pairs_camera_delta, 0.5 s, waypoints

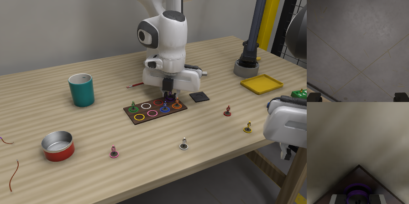R 61 -26 918, 0 84 55, 95 17 -26, 24. L 307 110 489, 0 83 55, 94 19 -28, 80. Camera 508, 0 -83 -55

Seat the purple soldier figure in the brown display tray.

R: position x=+0 y=+5 z=+3 rotation rx=-0.1 ry=+0.0 rz=+0.0 grip=-2 | L: position x=+0 y=+0 z=+0
